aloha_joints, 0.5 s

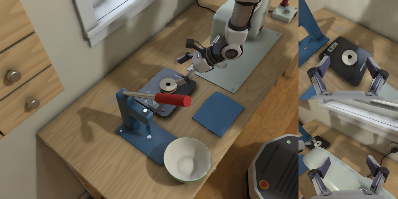R joints 133 -7 116 140 -44 14, 636 -115 309, 67 47 -57, 59 -80 3, 96. L joints 106 -12 103 -138 -48 4, 632 267 119, 68 41 -61, 54 -84 4, 96. Torso joints 744. Camera 233 822 818, 45 -44 -78, -76 -64 -8
[1.843, -0.206, 1.793, -2.413, -0.843, 0.067, 1.00, 2.314, -0.115, 2.026, 2.436, -0.776, 0.252, 1.00, 0.744]

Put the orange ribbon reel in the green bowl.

[1.801, -0.181, 1.770, -2.508, -0.885, 0.027, 1.00, 2.314, -0.114, 2.026, 2.435, -0.776, 0.251, 1.00, 0.744]
